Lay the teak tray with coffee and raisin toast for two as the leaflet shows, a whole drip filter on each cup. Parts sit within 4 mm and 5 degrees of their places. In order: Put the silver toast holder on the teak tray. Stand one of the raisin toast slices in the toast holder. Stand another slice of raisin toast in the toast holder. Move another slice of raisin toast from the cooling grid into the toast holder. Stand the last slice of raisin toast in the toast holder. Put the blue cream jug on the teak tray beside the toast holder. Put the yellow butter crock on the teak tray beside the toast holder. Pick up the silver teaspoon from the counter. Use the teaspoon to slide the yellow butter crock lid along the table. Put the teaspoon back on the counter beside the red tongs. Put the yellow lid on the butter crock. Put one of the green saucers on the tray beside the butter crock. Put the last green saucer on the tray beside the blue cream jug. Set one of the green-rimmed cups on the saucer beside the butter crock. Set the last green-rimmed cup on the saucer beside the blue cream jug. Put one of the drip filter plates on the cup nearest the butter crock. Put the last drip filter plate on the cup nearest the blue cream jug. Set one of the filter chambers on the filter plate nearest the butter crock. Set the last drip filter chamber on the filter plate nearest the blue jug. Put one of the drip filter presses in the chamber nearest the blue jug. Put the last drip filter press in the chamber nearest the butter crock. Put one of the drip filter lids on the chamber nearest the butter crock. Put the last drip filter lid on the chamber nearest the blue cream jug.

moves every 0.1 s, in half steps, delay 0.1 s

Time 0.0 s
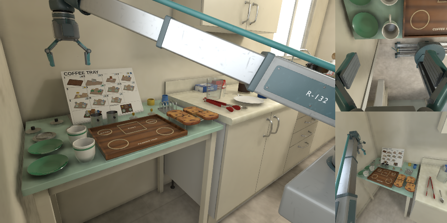C519 R416517413500600500583500556096e438469406

hold
R509500514500502500500
R523502536500508500500
R546508571500516500500
R567516601500526500500
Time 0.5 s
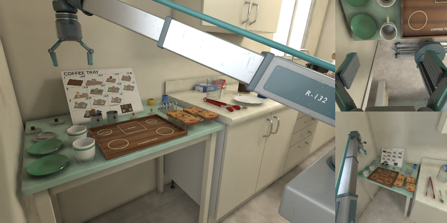C519 R418517416500600500584500554096e440469408

R581524622500534500500
R588530630500538500500
R588534630500542500500
R588538630500546500500
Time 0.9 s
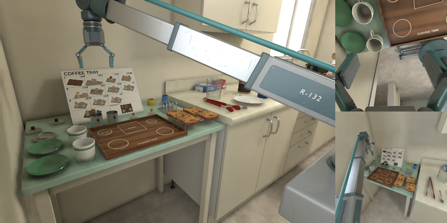C519 R432522437500600500593500536096e452473425

R586540631500550500500
R586542631502554499500
R586544631502556499500
R587546628502556499500
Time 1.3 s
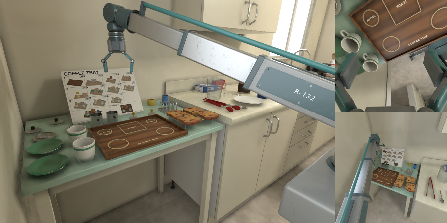C519 R447529460500600500600500506096e466479445

R587548628500556500500
R585550627500556500484
R585552627500558500500
R585554627502558499500
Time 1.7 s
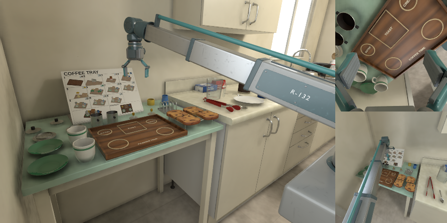C519 R462537482500600500596500472096e479486465

R585558627502556499500
R584560625502556499500
R582564624500554500500
R581568622500552500500
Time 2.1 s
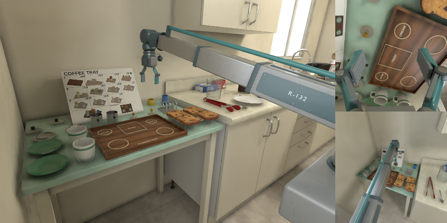C519 R475546502500600500583500445080e492495484

R580572620500548500500
R579578616500544500500
R575584611502540499500
R570590605502536499500
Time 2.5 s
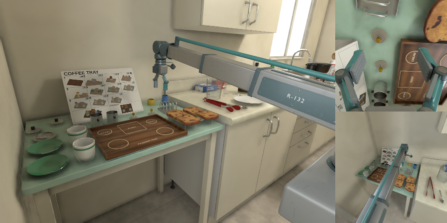C519 R491560525499600499561500421080e505506503

R558584588502530499500
R544568565500522500500
R527544539
R513522519500506500500
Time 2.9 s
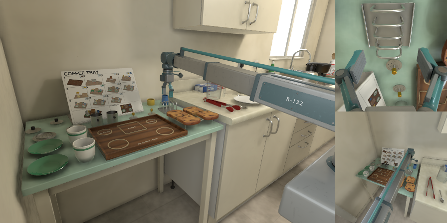C519 R501574540500600500546500411080e514519518

hold
hold
hold
R499522498
R497544499
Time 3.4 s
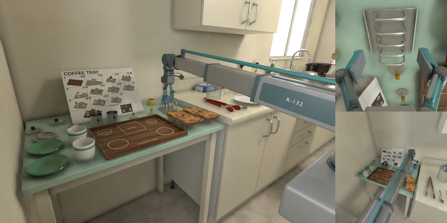C519 R502576541500600500545500411080e515521520

R497564499
R498570501
R500558500502500499500
R500544500
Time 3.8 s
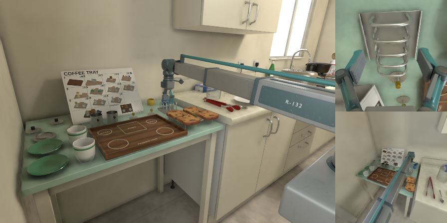C519 R502585541500600500545500411080e515529520

R500524500
hold
hold
R500500500500500500468
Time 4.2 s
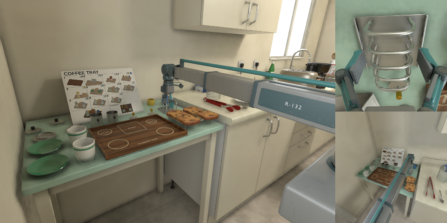C519 R502591541500600500545500411080e515535520

hold
hold
hold
hold
hold
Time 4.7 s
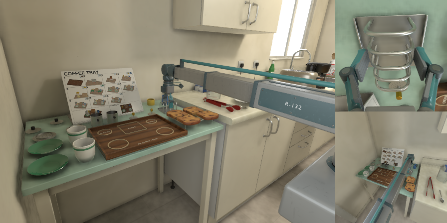C519 R502591541500600500545500411064e515535520

hold
hold
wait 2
R499484498
R499466492
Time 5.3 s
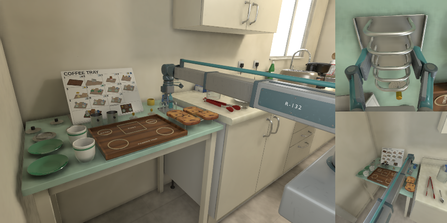C519 R502591541500600500545500411060e515535520

R498440471500498500500
R497422444500496500500
R496414415500492500500
R495416400500492500500
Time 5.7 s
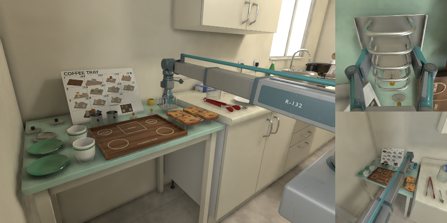C519 R501580535500600500546500411060e515527515

R495434408500492500500
R496456427
R498478458
R500490481
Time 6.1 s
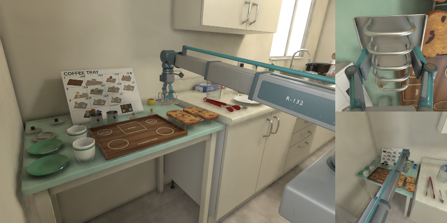C519 R500570520500600501550501413060e515517500

hold
hold
hold
B500503500
B500513500
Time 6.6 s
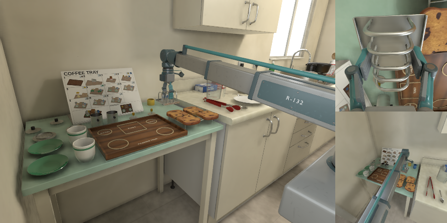C519 R500569519500600500550500413060e515516498

B500527500
B500541501
B501551501
B501557501
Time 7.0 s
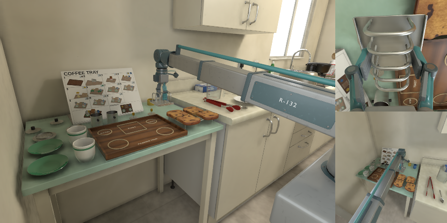C519 R489569511500600500550500413060e506516492

B500560500
B500559500
B501555501
B501547501
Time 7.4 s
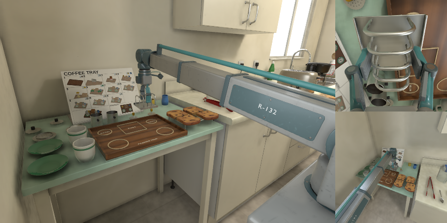C519 R467569496500600501550501413060e484516478

B500536500
R504498501498500501500 B500523500
B500510500
hold
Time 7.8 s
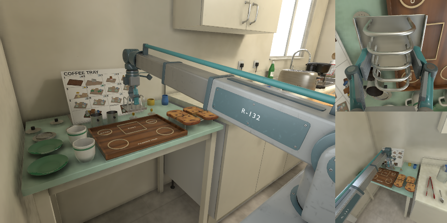C519 R455569488500600500550500414060e470516468

hold
R499498498
hold
hold
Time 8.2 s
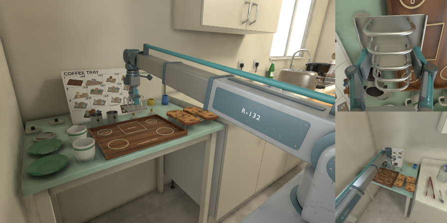C519 R455569488500600500550500414060e470516469

hold
R499500473500498500500
R497508444500496500500
R497528408500492500500
R497552393502490499500
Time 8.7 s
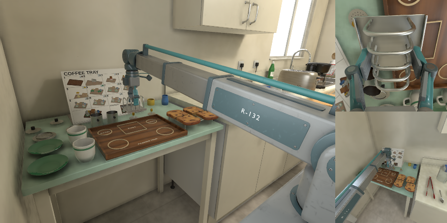C519 R455570485500600500551500414060e470516465

R497562408
R498556435500494500500
R499534466
hold
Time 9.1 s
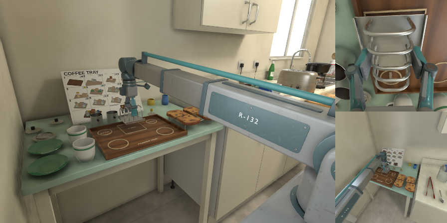C519 R454579469500600501555500417060e470525449

hold
hold
hold
R502518499
R502536499
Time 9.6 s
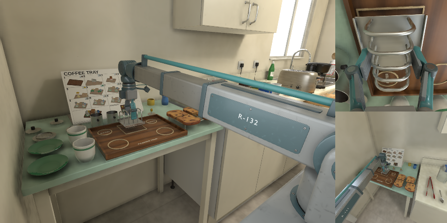C519 R454581467500600500556500417060e470526448

R502542499
R500534500
R500520500
R502510499
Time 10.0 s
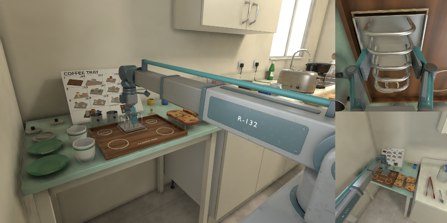C519 R454587467500600500556500417060e470532447

hold
hold
R500500500
R500502500500500500520
hold
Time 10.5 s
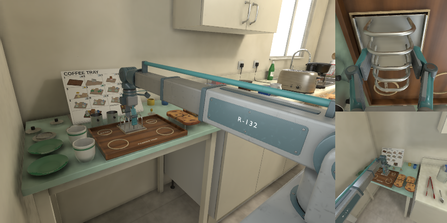C519 R454589467500600500556500417060e470533447

hold
hold
hold
hold
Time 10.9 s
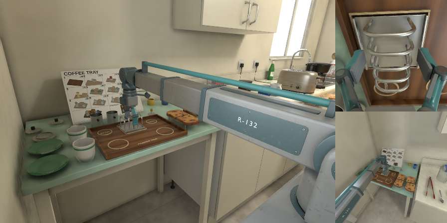C519 R454589467500600500556500417080e470533447

R500496500
R500476500
R500456500
R501444502
R501444510499498498500
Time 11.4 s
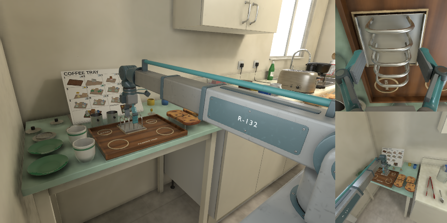C519 R454585467500600500556500417080e470530447

R506448536500492489500
R514456565499482479500
R534464598498470465500
R554472619496460453500
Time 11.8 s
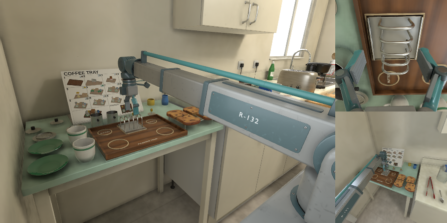C519 R455576472505600501559497420080e468522452

R575482622492454441500
R585492616488450436500
R592502606483450434500
R598508597479452433460
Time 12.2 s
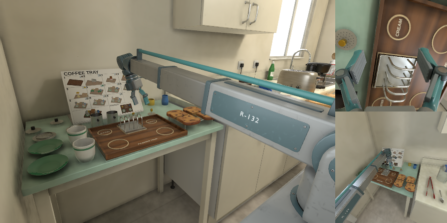C519 R467573492535594502574473438080e462522471

R603514589474456433460
R605518582471458434460
R612524577466462433460
R620530570464466434465
